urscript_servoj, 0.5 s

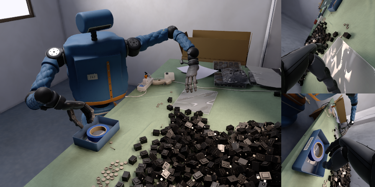R joints 70 27 -30 78 -89 91 82, 643 -156 853, 44 33 -84, -54 84 5, 28, tips 17 24 124, 25 68 125, 6 69 125, -15 69 121. L joints 61 107 -62 110 122 -35 -63, 466 523 827, 25 18 -95, -69 72 -5, 96, tips 16 30 113, 31 -122 113, 6 -123 114, -20 -123 111. Torso joints 195. Camera 1553 -164 1420, -85 27 -44, 32 94 -5
servoj([1.2220, 0.4790, -0.5214, 1.3685, -1.5553, 1.5964, 1.4375]) # right
rq_move(181) # right
set_thumb([0.017, 0.024, 0.124]) # right
set_index([0.025, 0.068, 0.125]) # right
set_middle([0.006, 0.069, 0.125]) # right
set_ring([-0.015, 0.069, 0.121]) # right
servoj([1.0698, 1.8720, -1.0877, 1.9129, 2.1226, -0.6144, -1.0990]) # left
rq_move(0) # left
set_thumb([0.016, 0.030, 0.113]) # left
set_index([0.031, -0.122, 0.113]) # left
set_middle([0.006, -0.123, 0.114]) # left
set_ring([-0.020, -0.123, 0.111]) # left
set_torso([0.195])

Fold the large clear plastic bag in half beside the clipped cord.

servoj([1.3668, 0.5588, -0.4879, 1.1508, -1.4752, 1.7450, 1.3004]) # right
set_thumb([0.017, 0.024, 0.123]) # right
set_index([0.025, 0.069, 0.125]) # right
